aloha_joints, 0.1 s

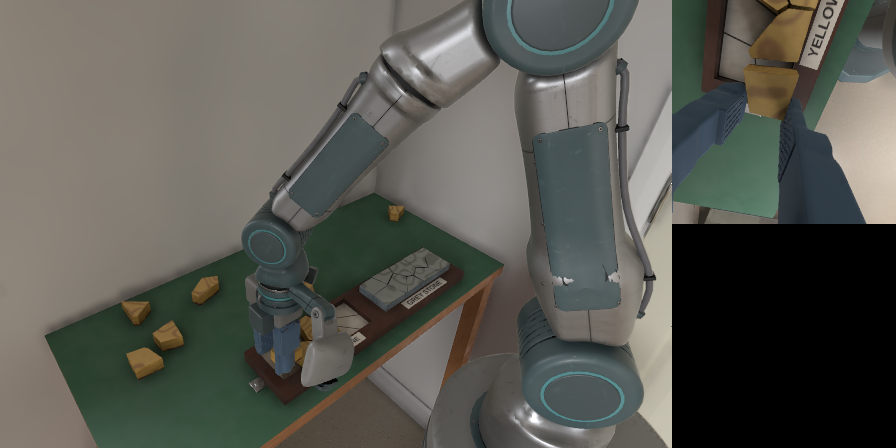R joints -16 14 132 1 34 -59, 395 107 66, -1 1 -100, -96 26 1, 34. Torso joints 74. Base. Camera 98 477 643, 42 -72 -55, -84 -53 5
[-0.280, 0.249, 2.301, 0.016, 0.597, -1.036, 0.38, 0.074, 0.000, 0.000, 0.000]

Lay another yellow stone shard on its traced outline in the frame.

[-0.280, 0.254, 2.302, 0.015, 0.590, -1.036, 0.30, 0.074, 0.000, 0.000, 0.000]
